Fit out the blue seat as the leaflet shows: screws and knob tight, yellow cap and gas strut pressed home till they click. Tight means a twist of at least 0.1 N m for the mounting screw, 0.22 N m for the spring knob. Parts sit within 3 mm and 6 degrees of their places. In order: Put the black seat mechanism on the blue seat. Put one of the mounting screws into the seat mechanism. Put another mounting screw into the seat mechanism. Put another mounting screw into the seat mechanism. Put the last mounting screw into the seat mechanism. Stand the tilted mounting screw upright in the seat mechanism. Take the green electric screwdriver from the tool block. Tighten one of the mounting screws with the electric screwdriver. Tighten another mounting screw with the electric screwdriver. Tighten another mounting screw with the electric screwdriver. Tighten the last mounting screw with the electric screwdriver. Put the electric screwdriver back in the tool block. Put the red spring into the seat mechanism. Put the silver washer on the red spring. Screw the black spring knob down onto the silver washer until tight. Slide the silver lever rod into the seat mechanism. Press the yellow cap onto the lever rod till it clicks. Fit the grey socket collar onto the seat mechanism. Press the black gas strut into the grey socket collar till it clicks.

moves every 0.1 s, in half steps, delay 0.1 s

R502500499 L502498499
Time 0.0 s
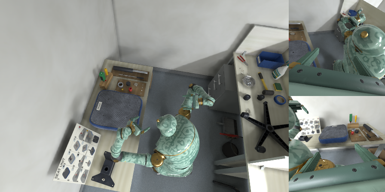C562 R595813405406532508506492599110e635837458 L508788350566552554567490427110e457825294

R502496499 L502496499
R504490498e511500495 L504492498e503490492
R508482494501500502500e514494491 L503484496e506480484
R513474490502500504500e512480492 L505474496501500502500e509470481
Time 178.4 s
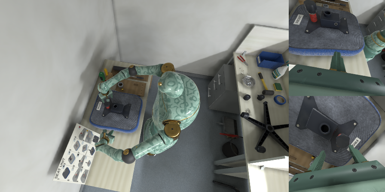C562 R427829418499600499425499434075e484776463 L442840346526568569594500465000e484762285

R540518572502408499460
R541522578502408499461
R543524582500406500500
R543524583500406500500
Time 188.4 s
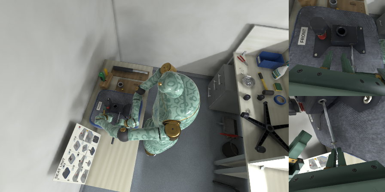C562 R447852363424564509563577490007e501803428 L433841385519582554594501465028e475760318

R502496504
R502498510
R504498514
R503498512
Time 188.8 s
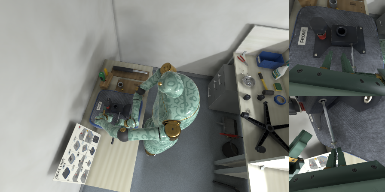C562 R448852364424564509564577490007e501804430 L433841385519582554594501466028e475760318

hold
R501500502
hold
hold
R505498524
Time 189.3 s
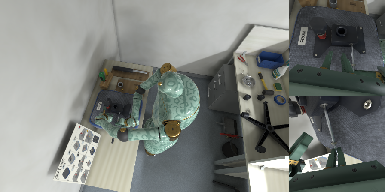C562 R448852365424564509563577490007e501804430 L433841384519582554594501466028e475760318

R509498547e497504550
R511498557e498504556
R510498555e501504555
R512500554
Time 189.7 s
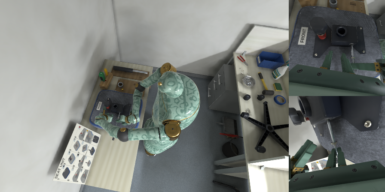C562 R449852373424564509563577490007e501805439 L433841385519582554594501466028e475760318

R511500552
R510500546
R509498533
R508498518
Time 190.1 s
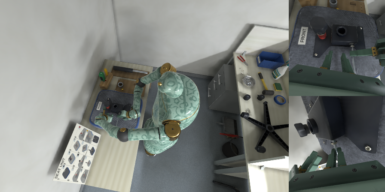C562 R451852384424564509564577490007e502805450 L433841384519582554594501466028e475760318

hold
hold
hold
R506498504503500501521
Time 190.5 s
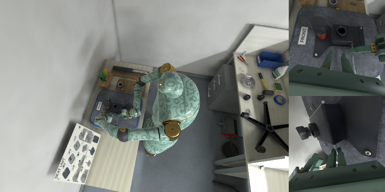C562 R451852386424564509564577490007e502805452 L433841384519582554594501466028e475760318

hold
hold
hold
R499496498
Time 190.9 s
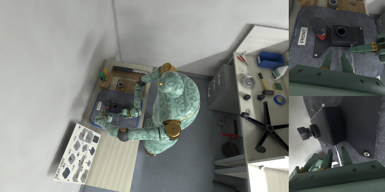C562 R452852386424564509563577491028e503805452 L433841385519582554594501466028e475760318

R510480498
R522464496
R527458496e506504504
R525452502502498499510e503502507
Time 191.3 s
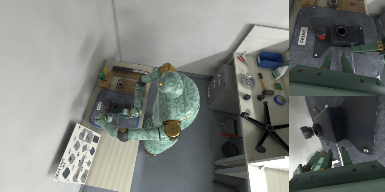C562 R454848386424564509563577491028e504806453 L433841384519582554594501466028e475760318

R516446530513486499500e495488537
R506442561525470497500
R502462574533462495500
R501486577538458496500
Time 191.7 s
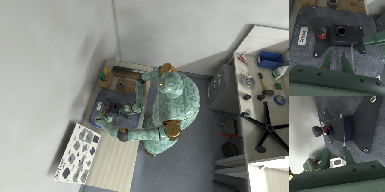C562 R458835394424564505564576510038e502800466 L433841384519582554594501466028e475760318

R501500583539456499500e489424598
R503504596539454499500
R503508605539454499500
R504512607539456499500
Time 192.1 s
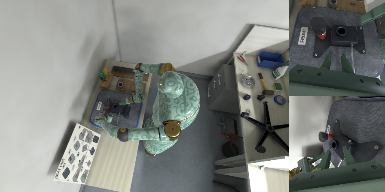C562 R458835411423564499556568548038e501787483 L433841384519582554594501466028e475760318

R504516602538456502500e542424584
R503520600538454502500e548428575
R503526600539454504500e555438565
R505534599539456504500e565460554
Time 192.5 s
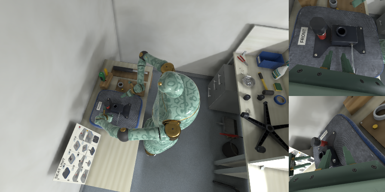C562 R459839434424564492532549581038e510770502 L433841384519582554594501466028e475760318

R506544597538456506500e572480546
R506552592538456506500e564492534
R505554590539456508500e553498524
R502556585536458507500e540504514
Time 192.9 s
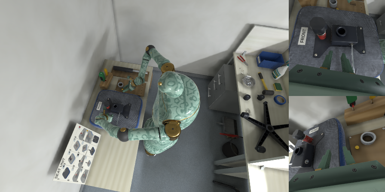C562 R459848455425564485499523597038e524765512 L433841385518582554594501466028e475760318

R493564561527466505500e508520498
R486566535518478505500e484532485
R489542514
hold
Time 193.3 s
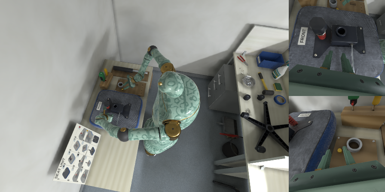C562 R458863469426564479474501596038e527769513 L433841385518582554594501466028e475760318

R501498497500500500500
hold
R497502499
R489520496
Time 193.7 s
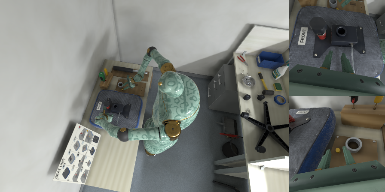C562 R458864469426564479473500596038e526770512 L433841384518582554594501466028e475760318

R481536493502498499500
R481536493
R484528494
R493518499
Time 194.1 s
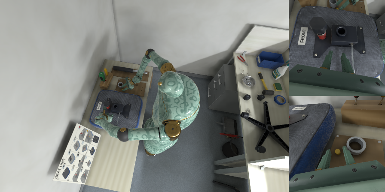C562 R454871468427564478472500596038e522774509 L433841384519582554594501466028e475760318

R497510499
R500504500
hold
hold
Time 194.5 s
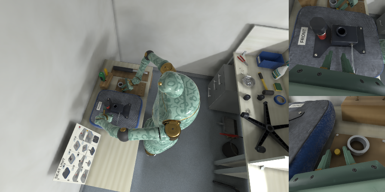C562 R453874468427564479472500596038e521777507 L433841384519582554594501466028e475760318

R500498500500500500462
hold
hold
hold
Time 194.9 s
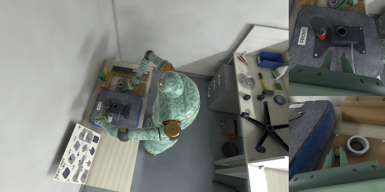C562 R453874468427564479472500596016e521777507 L433841384519582554594501466028e475760318

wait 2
R502470499 L532512503508490498500
R502442499497502499500 L562522506518482496500
R504436494480512494500 L576524506522480494500
R504444485464520488500 L571524506522480494500
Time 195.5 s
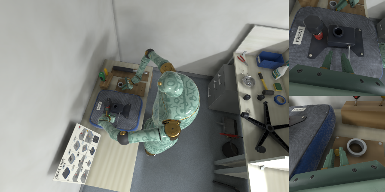C562 R453866468427565479474502596017e524770511 L442844385515577562597502474028e476762307

R506448475456524487500 L550526512515486495500
R510452464456526485500 L527526516508494498500
R509460463455526484500 L513528518
R510470464457524483500 L508526516
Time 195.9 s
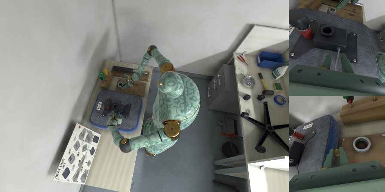C562 R455855462429565471495535593017e529766514 L451851388511571570598502482028e479769303

R510474464457524483500e504490505 L502516510
R511474462456526481500e501494502 L499504503500500500472
R513474456457526478500 L500498500
R512476455459526477500 L502498499
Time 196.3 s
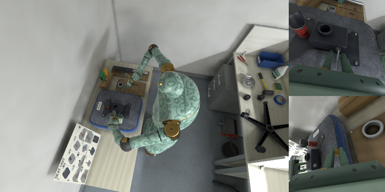C562 R456850455432564464516560578017e529765514 L451853390512570570598501482011e479771305

R511478457459524479500
R513480456459524477500
R513482456460524477500
R514486454459524475500
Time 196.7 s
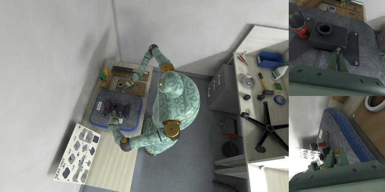C562 R459845445436564457541576551017e530765514 L452853390512570570598502482007e479771304

R515492451461524474500
R516496444461524474500
R516504444461524474500
R515512447463524473500
